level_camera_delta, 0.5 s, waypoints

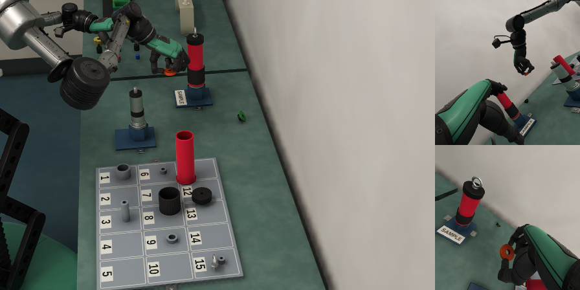R -136 1011 1786, 3 100 0, 99 -3 10, 18, tips 17 23 107, 17 68 108, 6 44 67, -10 41 60, -22 40 55. L -277 1025 1959, 64 70 -32, -63 71 31, 96, tips 15 12 123, 21 -106 124, 4 -106 125, -12 -107 122, -28 -104 102. Base. Camera 1184, 0 58 82, 100 0 0

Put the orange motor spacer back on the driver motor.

R474471485501464501497t500502498i500497500m500500500r500500500l500500500 L500500500 B500500500
